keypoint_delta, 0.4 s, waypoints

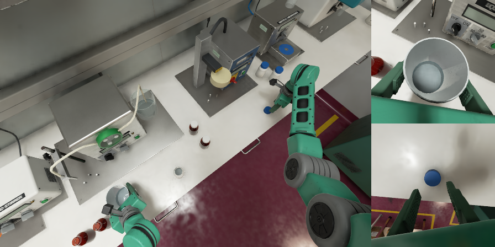R 453 762 418, 0 100 0, 55 0 84, 54. L -256 713 -1, -56 68 46, 65 1 76, 81. Base. Camera 821, 0 92 39, 100 0 0

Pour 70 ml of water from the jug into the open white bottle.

R500499500499500500499500500 L496503499492500491508501507
